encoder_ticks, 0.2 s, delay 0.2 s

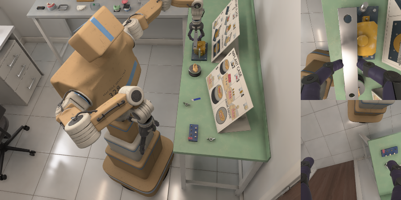R joints 130 25 -105 105 -83 35 78, 358 -197 377, 0 0 -100, 0 100 0, 126, tips 0 -74 146, 0 74 147. L joints 105 86 -120 64 -77 8 -93, 235 681 150, 0 -1 -100, 95 31 0, 19, tips 0 17 145, 0 -19 146. Torso joints 637. Base. Camera 689 -574 1384, -34 45 -82, 88 45 -12
3531,2329,852,3245,1103,2452,2934,126,0,-74,146,0,74,147,3242,3025,687,2776,1171,2135,988,19,0,17,145,0,-19,146,637,0,0,2048

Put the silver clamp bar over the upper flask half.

3531,2330,852,3246,1103,2452,2934,126,0,-74,146,0,74,147,3145,2943,643,2545,1242,2274,866,4,0,-10,131,0,21,123,637,0,0,2048
